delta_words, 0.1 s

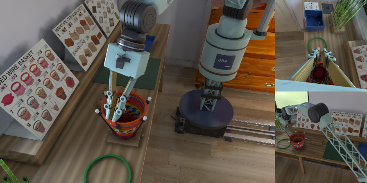R -85 560 518, -26 90 -34, -90 -9 43, 13. Base. Camera 859, 0 66 75, 100 0 0

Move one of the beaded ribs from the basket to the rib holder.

R left 3 up 31 near 12 tipaway 0 close 13 B500500500
